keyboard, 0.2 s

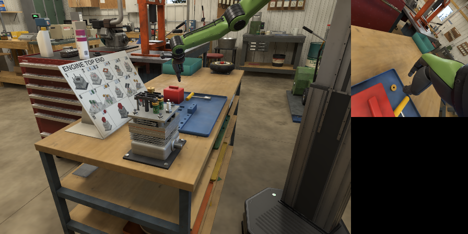R 16 311 1203, 17 98 8, -11 -6 99, 19, tips 15 23 125, 15 71 126, 6 43 74, -10 40 66. Base. Camera 1240, 0 42 91, 100 1 0

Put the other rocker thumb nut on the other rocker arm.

> d1 f12 q8 x1
